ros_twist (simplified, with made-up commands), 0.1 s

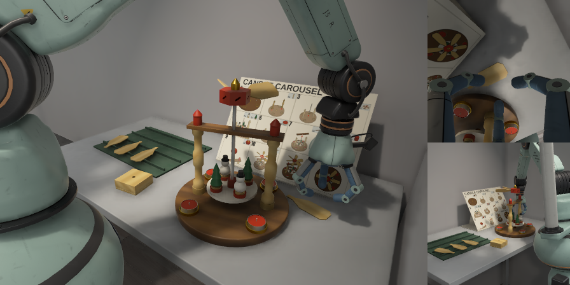R 403 -329 56, 0 0 -100, -97 -24 0, 49, tips 0 -34 138, 27 16 134, -27 16 134. Base. Camera -150 -400 399, 77 50 -40, 55 -84 1

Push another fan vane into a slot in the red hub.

twist: {linear: {x: 0.021, y: 0.007, z: -0.019}, angular: {x: 0.03, y: -0.03, z: -0.07}}
gripper: {position: 0.050}
thumb: {thumb_x: 0.000, thumb_y: 0.000, thumb_z: 0.000}
index: {index_x: 0.010, index_y: -0.001, index_z: 0.007}
middle: {middle_x: -0.010, middle_y: -0.001, middle_z: 0.007}
cmd_vel: {linear: {x: 0.000, y: 0.000}, angular: {z: 0.00}}
